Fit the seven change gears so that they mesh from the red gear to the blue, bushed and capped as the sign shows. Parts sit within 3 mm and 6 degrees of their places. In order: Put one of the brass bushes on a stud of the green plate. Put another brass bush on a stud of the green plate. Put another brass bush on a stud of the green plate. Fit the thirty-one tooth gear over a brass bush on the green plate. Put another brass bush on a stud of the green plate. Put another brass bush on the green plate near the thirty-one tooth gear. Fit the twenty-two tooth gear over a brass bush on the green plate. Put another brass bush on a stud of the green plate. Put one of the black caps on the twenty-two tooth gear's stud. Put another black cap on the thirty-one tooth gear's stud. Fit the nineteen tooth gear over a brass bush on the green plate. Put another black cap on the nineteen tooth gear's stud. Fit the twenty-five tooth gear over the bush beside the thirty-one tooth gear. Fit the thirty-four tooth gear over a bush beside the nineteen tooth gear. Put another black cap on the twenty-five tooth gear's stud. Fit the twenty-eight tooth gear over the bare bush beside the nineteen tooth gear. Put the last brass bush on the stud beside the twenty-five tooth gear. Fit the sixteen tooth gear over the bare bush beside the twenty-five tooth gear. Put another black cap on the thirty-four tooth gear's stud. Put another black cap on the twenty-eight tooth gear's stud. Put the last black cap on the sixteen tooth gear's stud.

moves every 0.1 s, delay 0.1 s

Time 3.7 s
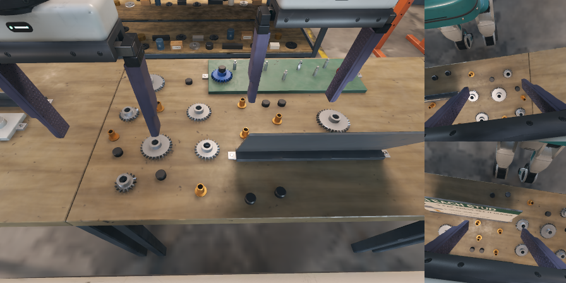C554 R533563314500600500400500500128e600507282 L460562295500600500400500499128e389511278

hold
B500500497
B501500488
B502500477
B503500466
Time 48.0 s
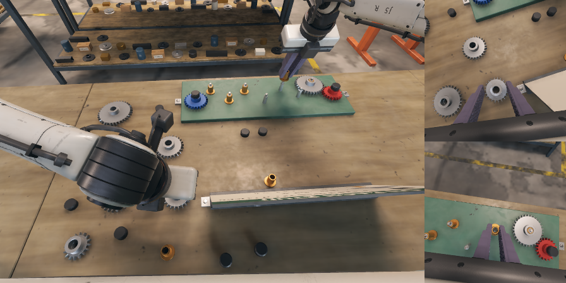C554 R558603386497594534600501506017e589530294 L477613294504594535599500488054e404540292

hold
hold
R499506500500500499500 L500502500
R499512500 L500505500
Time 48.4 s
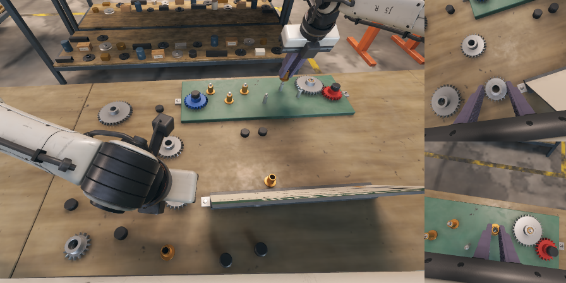C554 R558604386498594534600500506017e589530294 L477614294504594534599500488054e403540292

R500515500 L500506500499500500500
R500514500 L500506500
R500514500 L500505500
R500515500 L500504500
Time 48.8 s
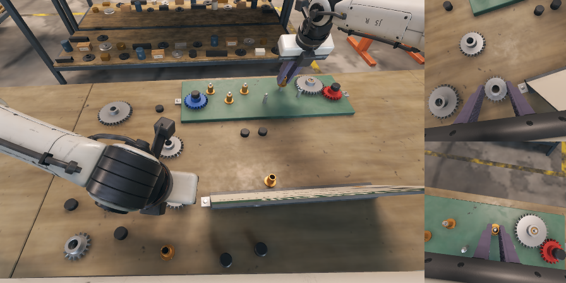C554 R558611386498594534600500506017e588533295 L477617294504594534599500488054e403542292

R500512500 L500503500
R500509500 L500503500
R500505500
R500502500
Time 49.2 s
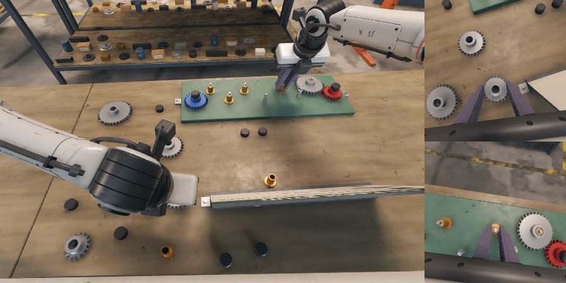C554 R558615386498594534600500506017e588535295 L477618294504594534599500488054e404542292

hold
R500501500500500500513 L500500500500500500460
L500500500500500500460
L500500500500500500460
R500500500 L500500500500500500460
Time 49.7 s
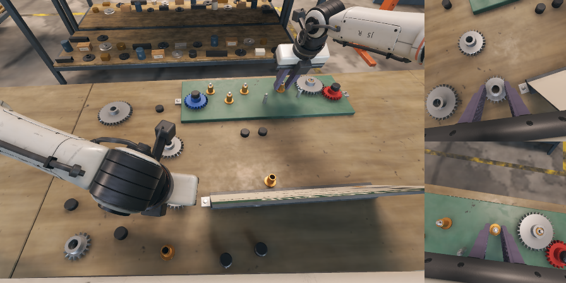C554 R558615386498594534600500506030e588536295 L477618294504594534599500488031e404542292

L500500500500500500490
L500500500500500500490
R500493500 L500494501500500500490
R500481499 L501482502
R498471491500500500512 L502469508
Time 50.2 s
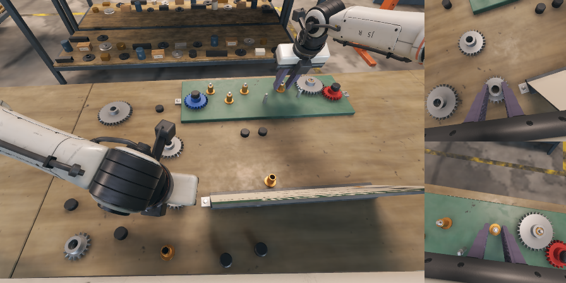C554 R558613385498594534600500506030e588533294 L477616294504594533599500488031e403540292

R494468479499500500500 L504460517
R491475466497500500500 L506460527500501500500
R489489456497500500500 L508466535
R488499451497500500500 L509477542501501500500
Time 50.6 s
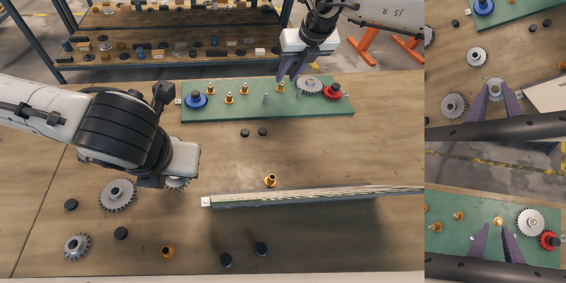C554 R555601377498594533600500506041e595527291 L479602302504594533599500488031e403532292

R488501449496500500500 L511489546501501500500
R487501449496500500500 L511496549501501500500
R487501449496500499500e511490490 L511499549501502499500e513499505
R487501449495500499500 L511499549
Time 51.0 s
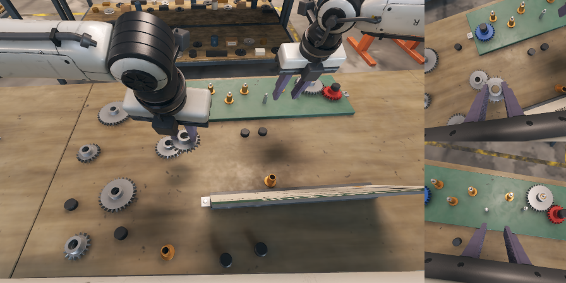C554 R549601352499596529600500506042e605521283 L484595324504594533599500486031e408529294

R487501449495500500500 L510499549501501500500
R486501449496500500500 L511500549501502500500
R487501448496500500500 L512500549
R487502449496500500500 L511499549
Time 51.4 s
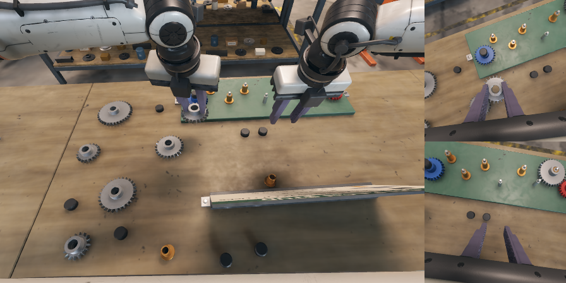C554 R543601330499597524600499506042e609519280 L489595346506595532599500483031e417530297

R487503449496501500500e499495499 L511500549502501500500
R487511452496500500500e497496502 L511500550502502500500
R489523458496500500500 L511499550501502500500
R492527470 L511502545
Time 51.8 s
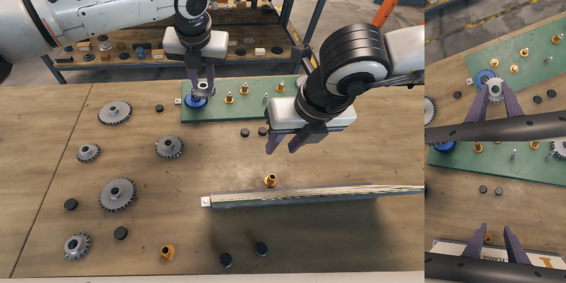C554 R537604308499598520600499506042e608519280 L494595368506594532598500481031e434532300

R496522485 L510507537
R498515494 L507511529502501500500
R500508498 L504514518
L501515508
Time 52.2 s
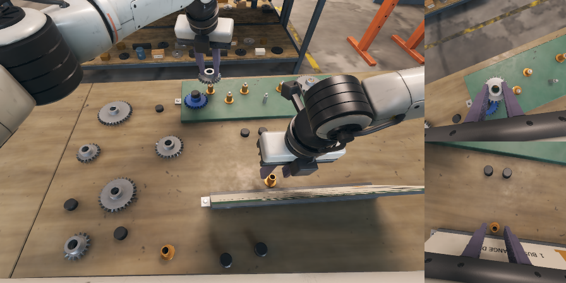C554 R535613302500598518600500505042e606523282 L498599383507594532598499480031e451536299

R500500500 L500509502
hold
hold
R500500500 L500500500
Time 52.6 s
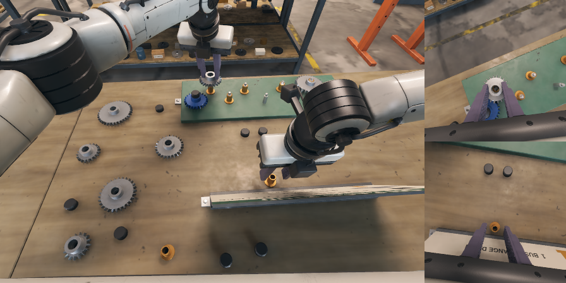C554 R535613302499598518600500505042e607523282 L498602384507594533598500480031e452537299

R500503500 L500505500
R500507500499499500500 L501511501
R500508500 L501513501
R500508500 L500513500
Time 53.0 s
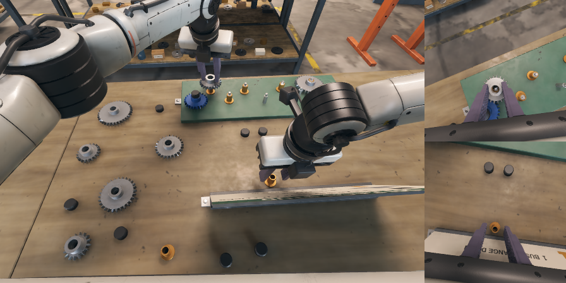C554 R535615302499599517600500506042e607524283 L498606384507594533598500480031e453539298

R500506500 L500512500
R500505500 L500511500
R500505500 L501509500
R500505500 L500508500
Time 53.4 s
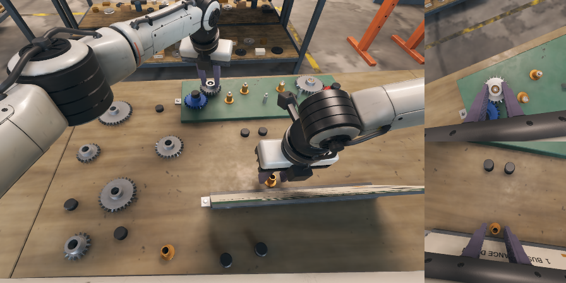C554 R535618302499599517600500506042e606526283 L498612384507594533598500480031e455543298

L500504499
hold
hold
R500500500500500500460 L500500500500499500510
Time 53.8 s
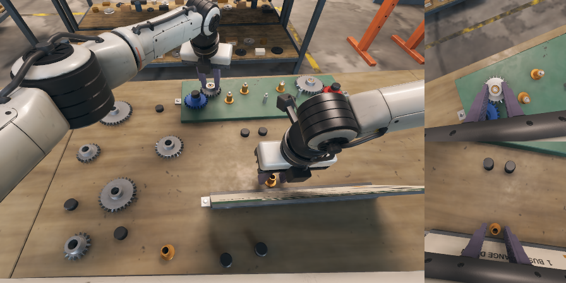C554 R535619302499599517600500506042e606527283 L498613384507594533598500480031e454543298

R500500500500500500460 L500500500500499501509
R500500500500500500460
hold
R500500500500500500476
